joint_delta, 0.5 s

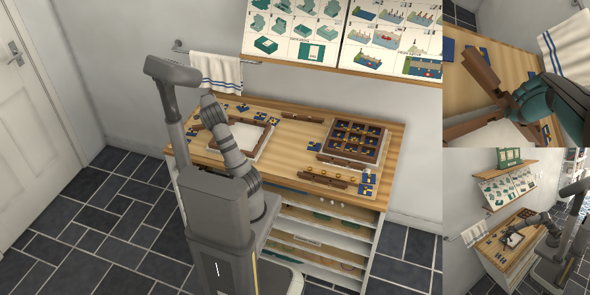R joints -68 29 -30 98 7 27 0, 441 330 97, 0 -18 -98, 80 59 -11, 13, tips 12 26 105, 17 51 106, 3 52 106. Torso joints 445. Base. Camera -837 -463 1341, 63 38 -68, 43 -90 -11

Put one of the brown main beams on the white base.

R376485325563422605747487t501506499i500495499m500499499
